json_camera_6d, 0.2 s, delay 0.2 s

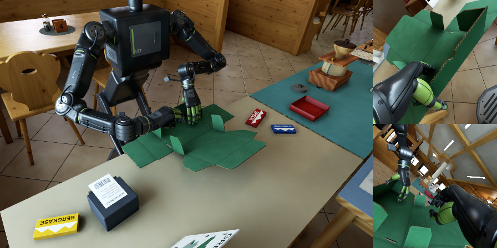R -45 -4 960, 54 37 76, 57 -82 -1, 12, tips 16 36 122, 21 61 124, 4 65 125, -12 68 122, -28 70 109. L 4 -44 1223, -7 76 64, -32 -63 71, 96, tips 15 8 123, 21 -106 124, 4 -106 125, -13 -107 122, -28 -104 102. Base. Camera 1517, 6 -79 -62
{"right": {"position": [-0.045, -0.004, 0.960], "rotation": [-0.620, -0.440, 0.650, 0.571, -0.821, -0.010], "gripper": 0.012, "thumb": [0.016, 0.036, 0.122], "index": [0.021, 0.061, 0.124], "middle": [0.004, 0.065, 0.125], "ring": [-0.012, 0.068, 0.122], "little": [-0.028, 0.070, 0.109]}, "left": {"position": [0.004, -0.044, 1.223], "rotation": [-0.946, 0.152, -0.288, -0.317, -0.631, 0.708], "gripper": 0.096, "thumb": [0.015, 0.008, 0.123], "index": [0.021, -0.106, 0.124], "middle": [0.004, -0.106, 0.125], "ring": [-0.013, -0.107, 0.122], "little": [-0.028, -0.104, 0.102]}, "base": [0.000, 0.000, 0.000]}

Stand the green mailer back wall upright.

{"right": {"position": [-0.045, -0.003, 0.960], "rotation": [-0.620, -0.440, 0.650, 0.571, -0.821, -0.011], "gripper": 0.026, "thumb": [0.015, 0.027, 0.125], "index": [0.021, 0.067, 0.125], "middle": [0.004, 0.067, 0.126], "ring": [-0.012, 0.068, 0.122], "little": [-0.027, 0.069, 0.109]}, "left": {"position": [0.004, -0.041, 1.232], "rotation": [-0.944, 0.153, -0.291, -0.317, -0.664, 0.678], "gripper": 0.084, "thumb": [0.016, 0.008, 0.124], "index": [0.021, -0.106, 0.124], "middle": [0.003, -0.098, 0.127], "ring": [-0.013, -0.107, 0.122], "little": [-0.028, -0.104, 0.103]}, "base": [0.000, 0.000, 0.000]}
